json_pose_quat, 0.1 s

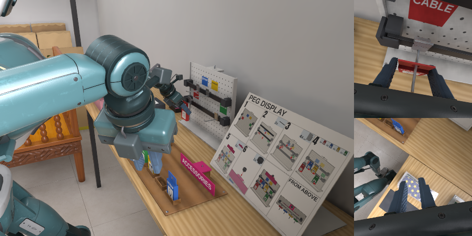R 307 -354 308, 25 34 -91, 79 -61 -1, 22. L 693 377 85, 62 5 -78, 9 -100 0, 58. Base. Camera 196 -765 574, 34 85 -39, 93 -37 0
{"right": {"position": [0.307, -0.354, 0.308], "rotation": [0.100, -0.878, -0.428, -0.189], "gripper": 0.022}, "left": {"position": [0.693, 0.377, 0.085], "rotation": [0.014, -0.942, -0.043, -0.332], "gripper": 0.058}, "base": [0.000, 0.000, 0.000]}

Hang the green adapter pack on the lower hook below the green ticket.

{"right": {"position": [0.306, -0.354, 0.308]}, "left": {"position": [0.665, 0.376, 0.103], "rotation": [0.014, -0.942, -0.044, -0.332]}}
